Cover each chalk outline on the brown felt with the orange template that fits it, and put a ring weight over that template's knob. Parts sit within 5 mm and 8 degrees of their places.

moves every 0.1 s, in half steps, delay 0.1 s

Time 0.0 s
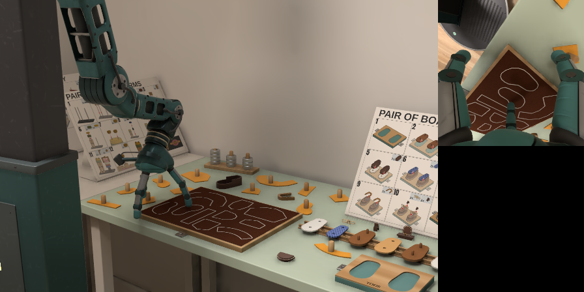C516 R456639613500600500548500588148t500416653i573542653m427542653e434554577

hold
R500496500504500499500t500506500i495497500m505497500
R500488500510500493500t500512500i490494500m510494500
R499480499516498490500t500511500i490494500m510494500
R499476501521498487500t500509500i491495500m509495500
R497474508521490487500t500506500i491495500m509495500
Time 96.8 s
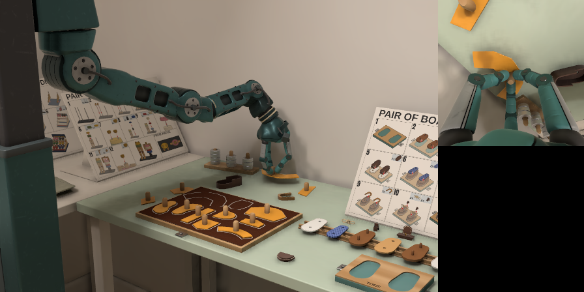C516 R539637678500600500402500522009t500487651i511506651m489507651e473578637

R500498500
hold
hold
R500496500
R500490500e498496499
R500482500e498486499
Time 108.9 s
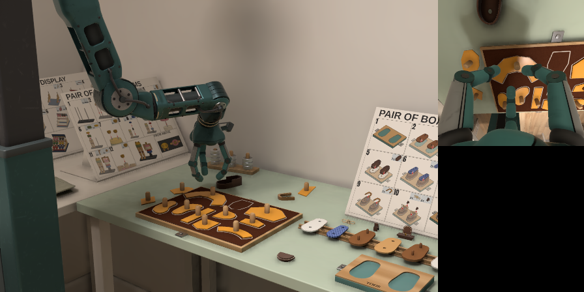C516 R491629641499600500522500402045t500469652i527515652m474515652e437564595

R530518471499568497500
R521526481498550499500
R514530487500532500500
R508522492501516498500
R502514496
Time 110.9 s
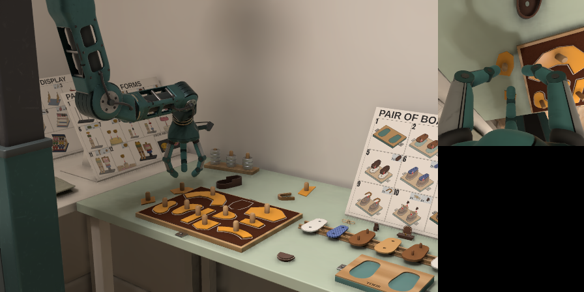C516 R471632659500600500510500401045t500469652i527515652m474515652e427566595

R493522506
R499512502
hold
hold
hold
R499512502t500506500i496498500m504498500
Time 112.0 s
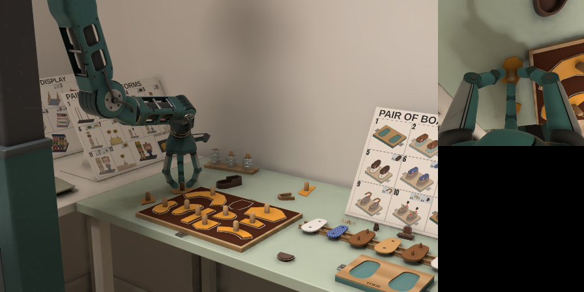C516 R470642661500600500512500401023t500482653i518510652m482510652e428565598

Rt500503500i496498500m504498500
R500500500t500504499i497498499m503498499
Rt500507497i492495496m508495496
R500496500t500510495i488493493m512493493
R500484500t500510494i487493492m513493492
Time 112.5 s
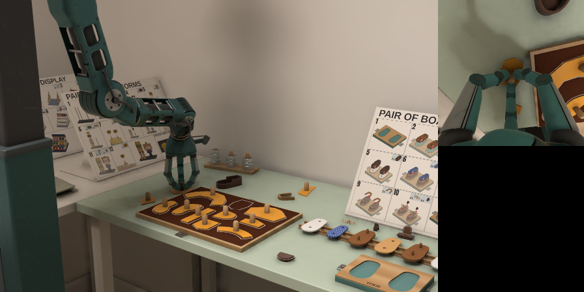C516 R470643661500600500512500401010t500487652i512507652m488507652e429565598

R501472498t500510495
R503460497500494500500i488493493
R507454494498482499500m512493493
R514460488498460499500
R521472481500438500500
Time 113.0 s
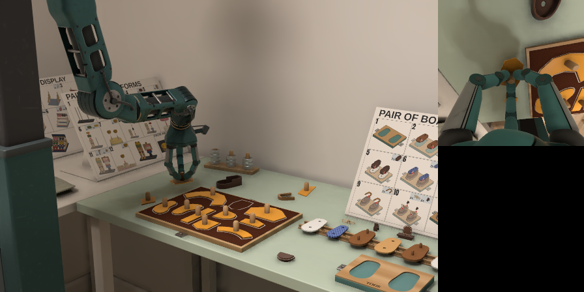C516 R471634660500600500521500402009t500488652i511506651m489507651e428566597

R528480475500420500500
R531484472501412498500
R530488469507410490500
R529490467514412478500
R528490466518416464500
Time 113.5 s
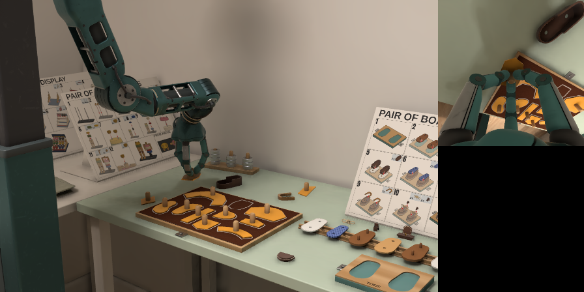C516 R478629653505600505581499441009t500488652i511506651m489507651e437563601

R528492464517420455500
R531494463508420456500
R538496462494420458500
R542496462480418465500
R544498462471416470500
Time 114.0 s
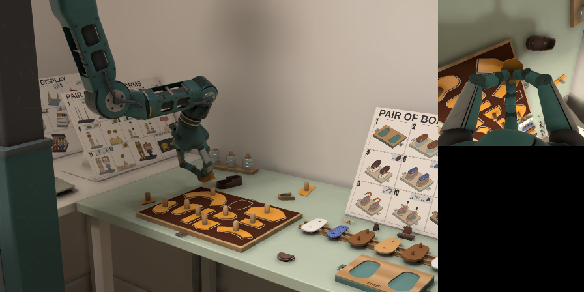C516 R487627644529592525594468509009t500488652i511506651m489507651e432565595

R544498462465416474500
R542500462463418475500
R542500463462416477500
R541502465462416482500
R537504468460416496500
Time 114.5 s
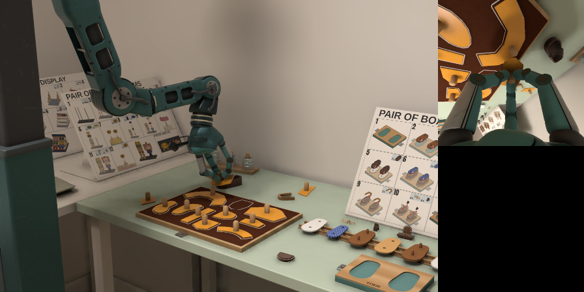C516 R499627634532593520551465578009t500488652i511506651m489507651e435564598

R538504473459420511500
R536504476461422525500
R533506479464422533500
R529510478473424528500
R525512478483426519500
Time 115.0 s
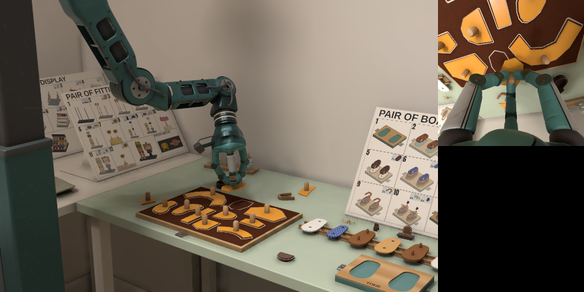C516 R507629626507600504486497599009t500488652i511506651m489507651e446559604

R520518478492438509500
R516524483499452502500
R508536491500472500500
R503542497
R502530501
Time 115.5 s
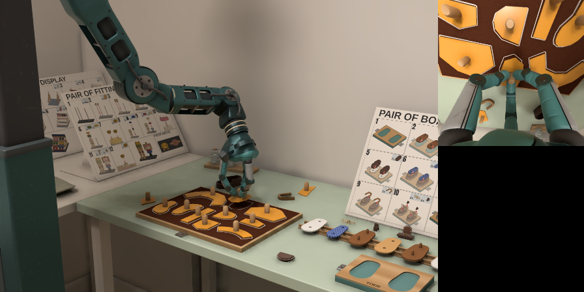C516 R511636622499600500446500584009t500488652i511506651m489507651e448558604

R500516500
R500506500
hold
hold
hold
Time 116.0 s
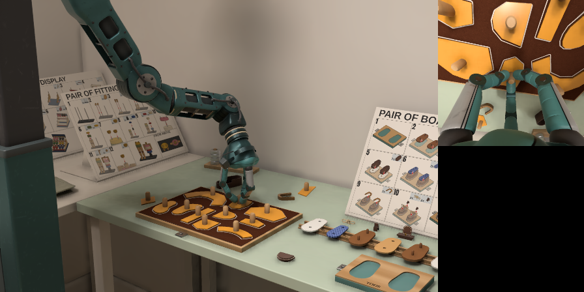C516 R511639622500600500447500585009t500488652i511506651m489507651e450557605

Rt500507497i491495495m509494495
Rt500502499i497498499m503498499
Rt500499500i501500500m499500500
Rt500499500i501501500m499501500
R500496500t500498499i501501499m499501499
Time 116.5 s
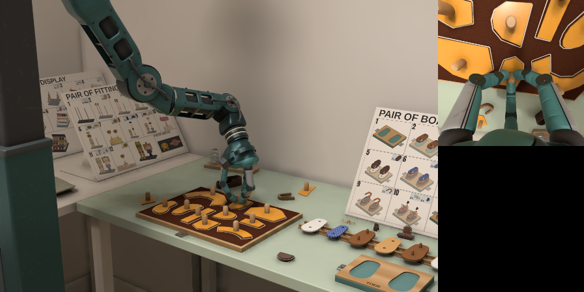C516 R511639622500600500447500585012t500486652i512507652m487507652e450557605

R500490500t500498499i502501499m498501499
R500480500t500494500i505503500m495503500
R499468502t500488501i510506501m490506501
R497444512500494500500t500484501i514508501m486508501
R495422528500484500500t500482501i516509501m484509501
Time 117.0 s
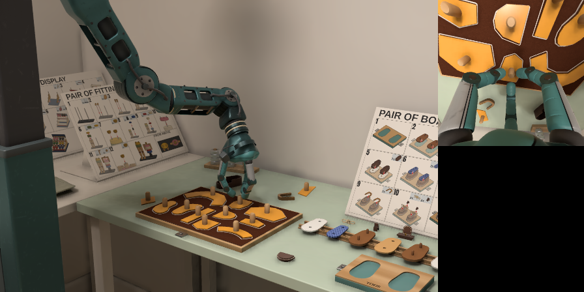C516 R511634622500600500447500584028t500477652i519511652m481511652e448558604

R490408554500472500500t500485500i513508500m487508500
R485406576500460500500t500491500
R484410593500454500500
R483420601499452502500
R483426606501450503500
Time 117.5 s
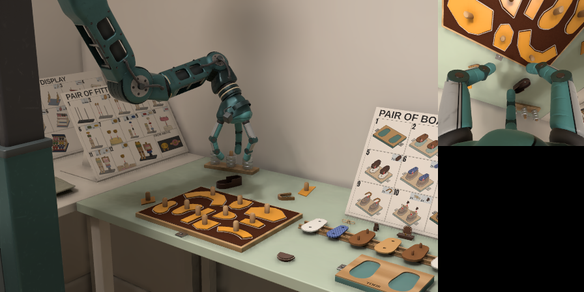C516 R508611640501600500423501564063t500460653i534520652m466520652e444559607

R482430610502452501500
R483434612502454501500
R480438613500454500500
R481440616500454500500
R479442615500456500500
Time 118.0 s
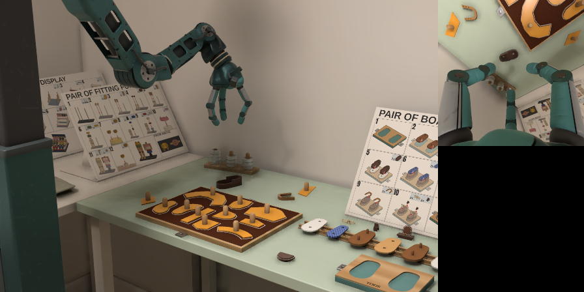C516 R503593669500600499403500526064t500460653i535520652m465520652e446552621

R481444616502458501500
R481446616502458501500
R481448616502458501500
R480450613503458499500
R482456603503462499500
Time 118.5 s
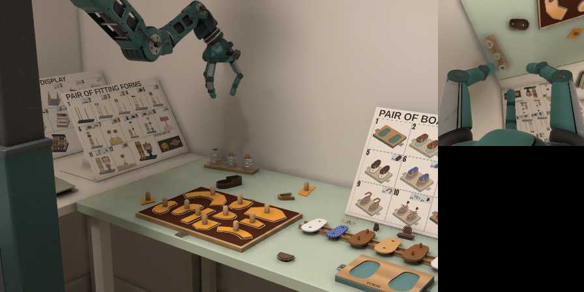C516 R498579699500600499401500487064t500460653i535520652m465520652e448538639

R486464590502466501500
R490472570502474501500
R491480551502482501500
R494488530501490498500
R498494514
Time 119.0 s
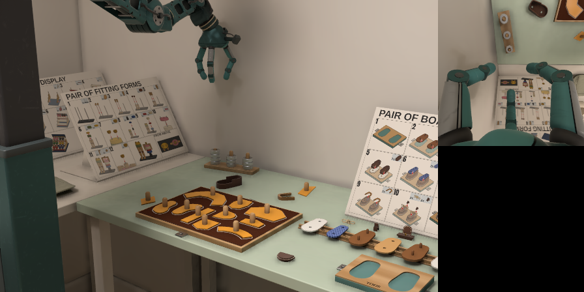C516 R494571718500600500407500463064t500460653i535520652m465520652e449520652

R500498504
R502500501502500501500
hold
hold
hold
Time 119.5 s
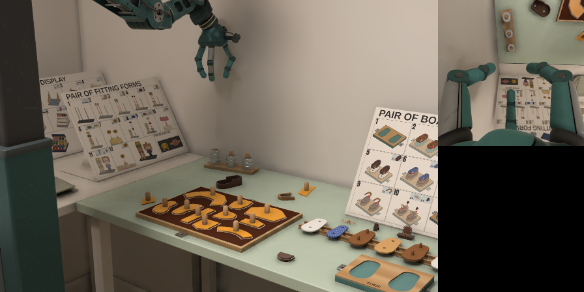C516 R494571719500600500407500463064t500460653i535520652m465520652e449518653

R500504500
R500514500e500512500
R500526500e500526500
R498536499e500538500
R500544500e500540500
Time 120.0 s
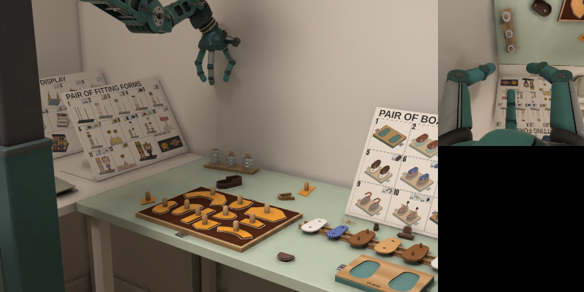C516 R494575719500600500407500463064t500460653i535520652m465520652e449521653

R500552500e500542500
R500550500e500542500
R500542500e500542500
R500540500e500540500
R500538500e500538500
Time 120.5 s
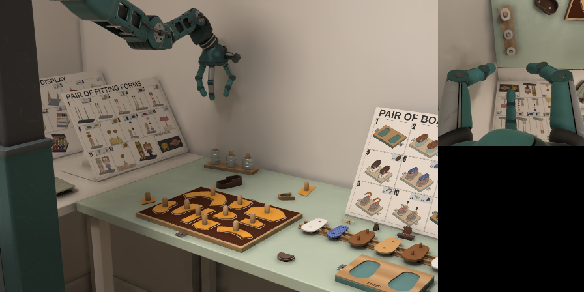C516 R494587719500600500407500463064t500460653i535520652m465520652e449531653

R500538500e500538500
R500536500e500538500
R500534500e500538500
R500534500e500538500
R500536500e499538502
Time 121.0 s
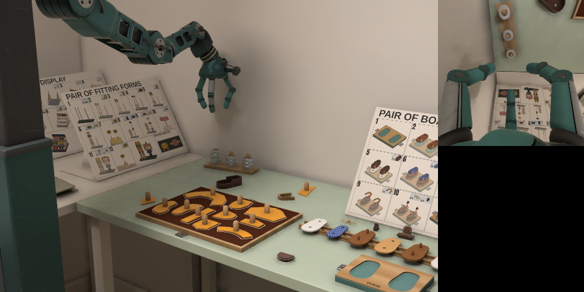C516 R494597719500600500407500463064t500460653i535520652m465520652e449541653

R500538500e499538502
R500540500e500538500
R500540500e500538500
R500538500e500538500
R500536500e500538500
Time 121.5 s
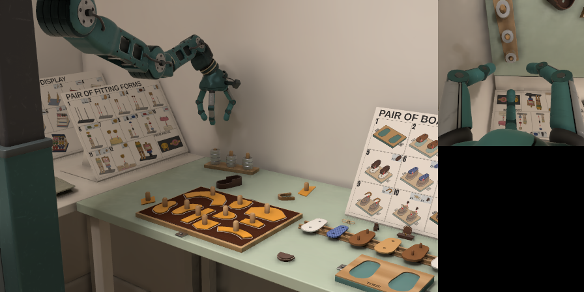C516 R494607719500600500407500463064t500460653i535520652m465520652e449551653

R500536500e500538500
R500538500e500538500
R500538500e500538500
R500538500e500538500
R500538500e500538500
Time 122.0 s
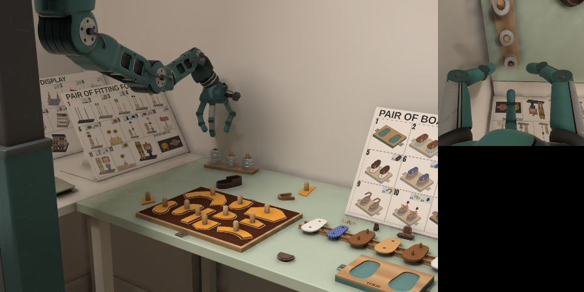C516 R494617719500600500407500463064t500460653i535520652m465520652e449561653

R500536500e500538500
R500534500e500538500
R500526500e501538503
R500516500e501526503
Re500512500
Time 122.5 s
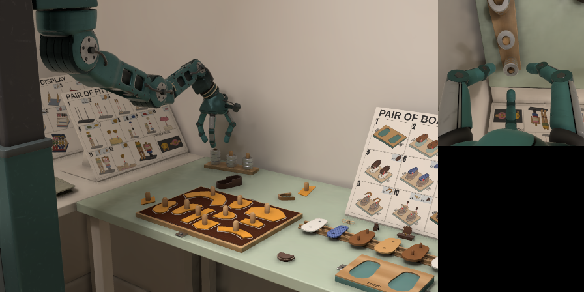C516 R494625719500600500407500463064t500460653i535520652m465520652e449571653

hold
hold
hold
hold
R500518500t500504500i497498500m503498500
R500534500497500501500t500510500i492495500m508495500
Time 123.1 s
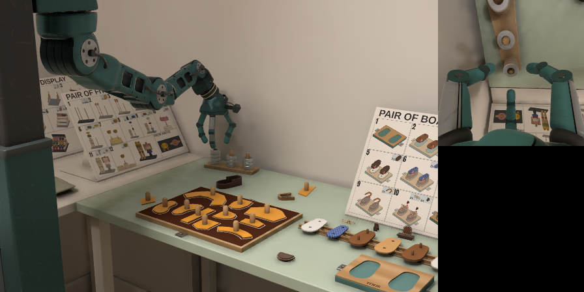C516 R494626719500600500407500463064t500460653i535520652m465520652e449573653

R498536499t500512500i490494500m510494500
R500526500t500513500i490494500m510494500
R500516500t500513500i490494500m510494500
R500508500t500506500i491495500m509495500
Rt500505500i496498500m504498500
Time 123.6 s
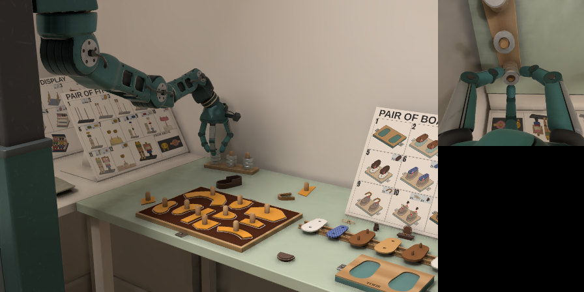C516 R494633719500600499407499463032t500477653i522512652m478512652e449572654

Rt500503499i499499499
R500502500t500507497i494496497m506497497
R500500500t500511495i488493494m512493494
R500488500t500513494i486492493m514492493
R501474498t500512495
R500458496
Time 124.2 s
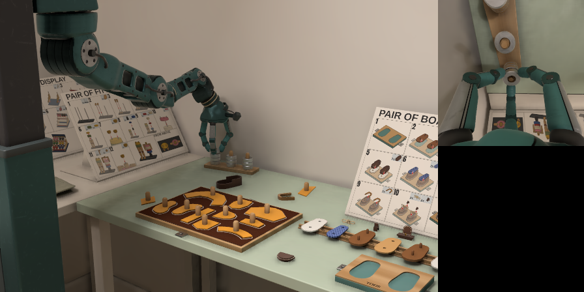C516 R494631719500600499407499463028t500479652i520511652m480511652e449572654

R499450487
R499458461500504500500
R499470430500506500500
R498484403500510500500
R496490392500512500500
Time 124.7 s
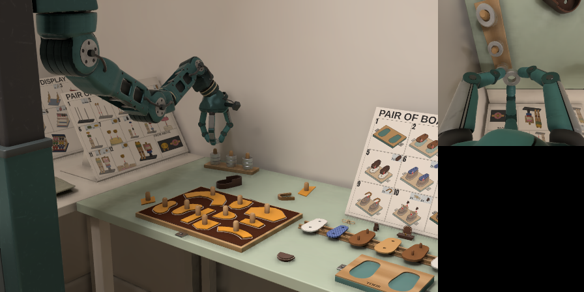C516 R494621709500600500406500465028t500480652i520511652m480511652e448581649

R496498387499512502500
R498502388497512501500
R500508389497514501500
R498510388497516501500
R498512388497518501500
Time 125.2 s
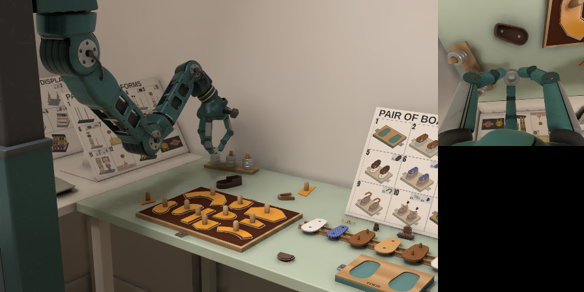C516 R493622680500600500403500477028t500480652i520511652m480511652e446599632

R498514388498518499500
R497518390498518499500
R498522393499520502500
R498526402499520502500
R499530415497518501500
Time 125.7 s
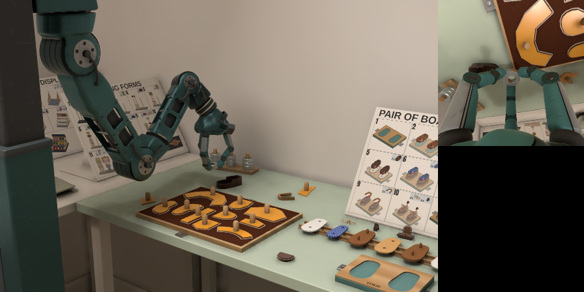C516 R493626652500600501400500493028t500480652i520511652m480511652e443611615

R498532438498514499500
R499530461498510499500
R499522482
R501512494
R500506500
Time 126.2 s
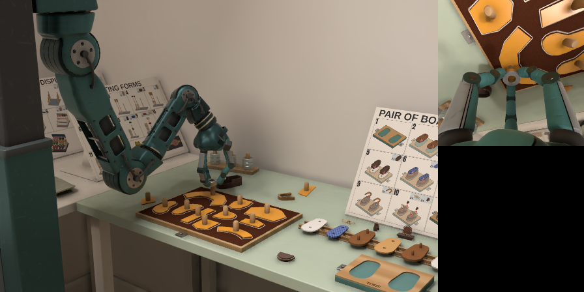C516 R493633640500600500400500502028t500480652i520511652m480511652e438616605

hold
hold
hold
R502504501
R504512502
R504520502
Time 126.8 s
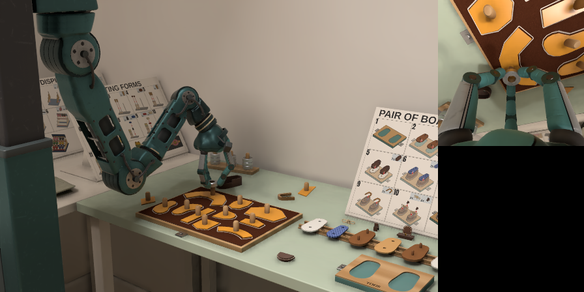C516 R493634640500600499400500502028t500480652i520511652m480511652e437616605

R502524501
R499524497
R499520497
R499514497
R500508500t500511496i486493494m514493493
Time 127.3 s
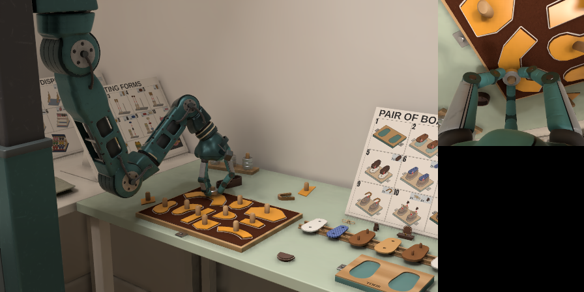C516 R493640640500600499400500502028t500480652i520511652m480511652e435617603

hold
hold
R500504500t500505498i493496497m507496497
Rt500500499i499500500m500500501
Rt500499500i501500500m499500500
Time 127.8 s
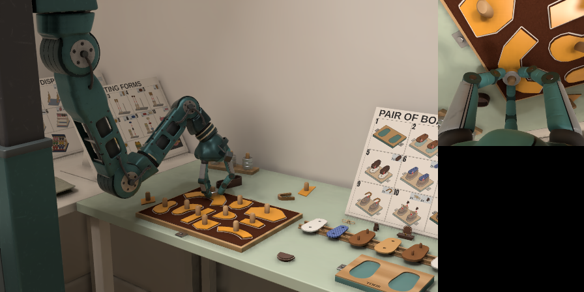C516 R493640640500600500400500502028t500480652i520512652m480512652e435618602

R500500500t500498500i501501500m499501500
R500488500t500498500i502501500m498501500
R499474502t500497500i502501500m497501500
R504458510t500491500i507504500m493504500
R510448524503500499500t500491500
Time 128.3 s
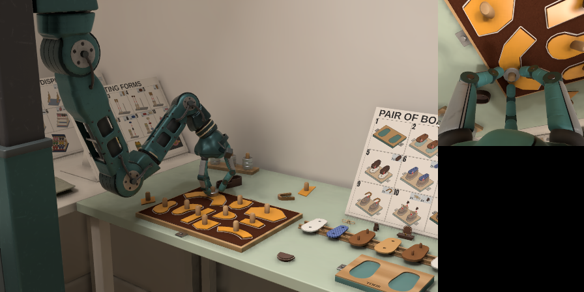C516 R493637640500600499400500502035t500476653i523513652m477513652e436617603

R523446549503500497500t500493500
R532452572505498498500
R538462590505498498500
R540468595506500496500
R541476598
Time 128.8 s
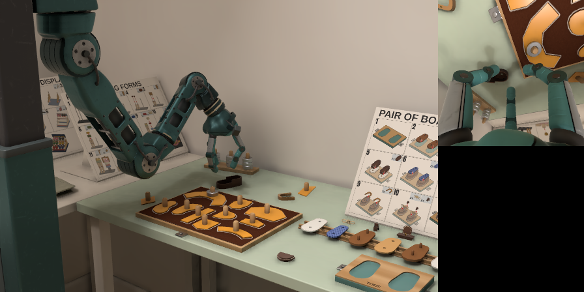C516 R500625657502600503400502501049t500467653i529517652m472516652e446610616

R543480599506500496500
R543484599506500496500
R543488599506502496500
R543494599506502496500
R543500599506504496500
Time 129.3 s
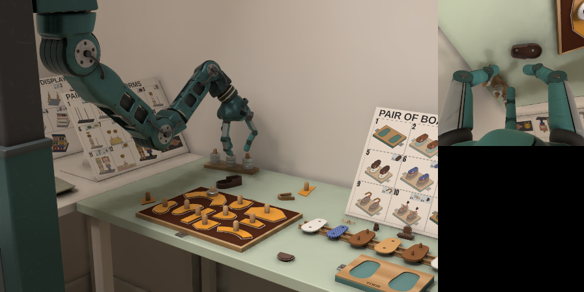C516 R511620683504600507400504502049t500467653i529517652m472516652e454595632

R540506591507504494500
R534512580507504494500
R525520559506504496500
R517526538
R510522517503502499500
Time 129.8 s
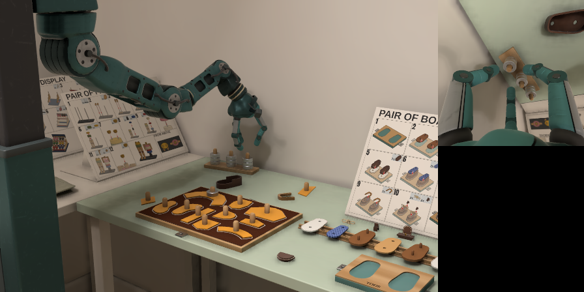C516 R519623703507599510400507506050t500467653i529517652m471516652e459577644

R504512506
hold
hold
R500502500
hold
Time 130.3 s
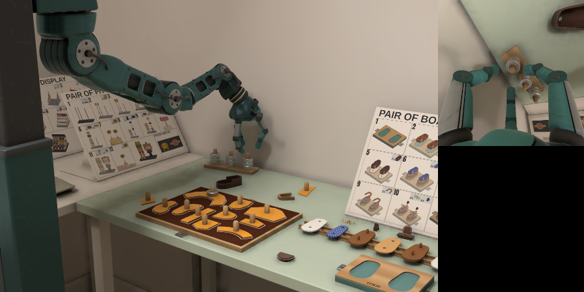C516 R520626704508599511400507507050t500467653i529517652m471516652e460575646

hold
R500516500t500503500i498499500m502499500
R499534502t500503499i496498499m504498499
R500544500t500507498i492495497m508495497
R500538500t500501500i499499500m501499500
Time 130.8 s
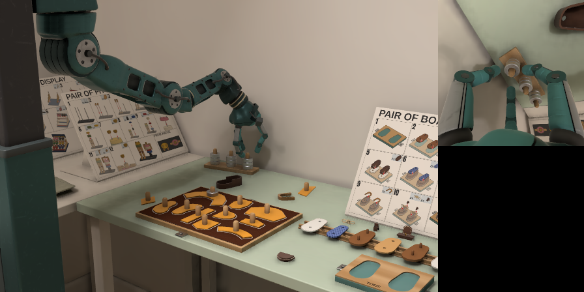C516 R520630704507599511400507507044t500470652i527515652m474515652e460575646

R500528500t500499501
R500518500
R500508500
R500504500
hold
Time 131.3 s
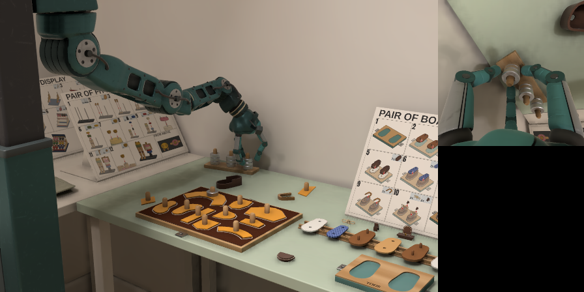C516 R520636704508599511400507507043t500470653i526515652m474515652e460574646

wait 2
Rt500506500i496497500m504497500
Rt500511500i491495500m509495500
Rt500503499i497498499m503498499
R500498500t500506497i492495497m508495497
R500486500t500508495i489493494m511493494
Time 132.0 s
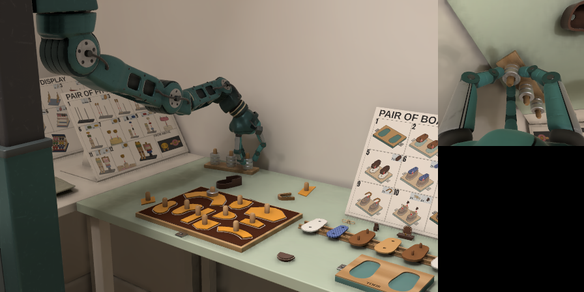C516 R520636705508599511400507507031t500477653i521512653m479512653e460574646

R500472500t500510496i487493494m513493494
R498456499
R498444495
R498448480
R496460457500498500500
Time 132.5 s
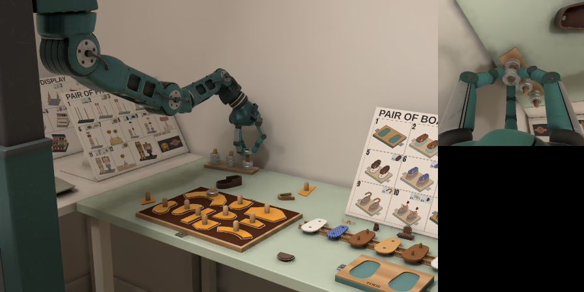C516 R520628704508599511400507507028t500478651i520511651m481511651e460575645

R491474429
R490482407497498501500
R488492395
R487496392
R487502392497502501500
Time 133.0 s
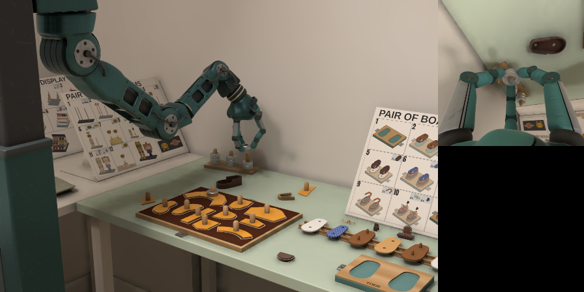C516 R518621686508599511400507505028t500478651i520511651m481511651e457591634

R489504393497504501500
R489508393499506502500
R489508393499506502500
R489510393497506503500
R487514392497508503500
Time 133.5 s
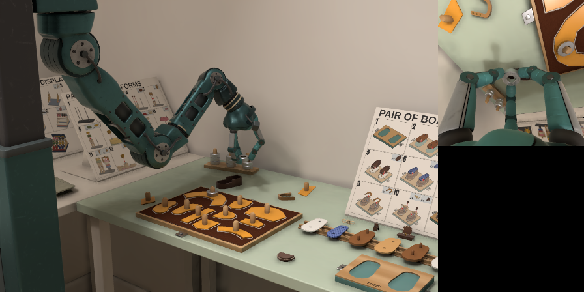C516 R515622658507599510401507509028t500478651i520511651m481511651e453605618

R488518395497508501500
R487522397499508502500
R491524405499508502500
R491526418497508501500
R494530443497506501500
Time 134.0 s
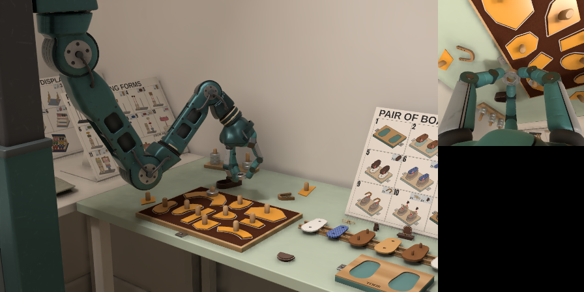C516 R512627631506599509401505515028t500478651i520511651m481511651e448613603

R495530465497504501500
R498522484
R500512496
hold
hold
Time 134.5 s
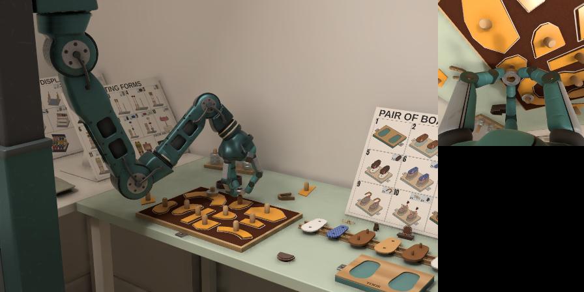C516 R511633622506600507402505518028t500478651i520511651m481511651e443616597

R500500500
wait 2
R500504500
R499510502
R499518502499500502500
R501522503
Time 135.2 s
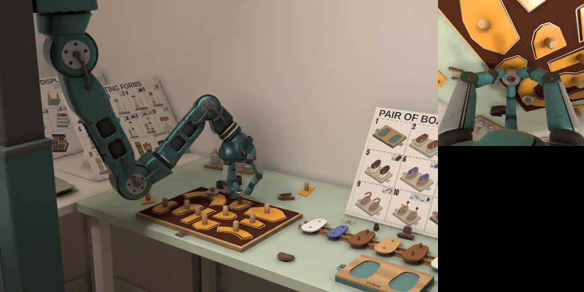C516 R511634622506600507402505518028t500478651i520511651m481511651e442617597

R502522501497500503500
R500520500494500504500
R500514500
hold
R500502500
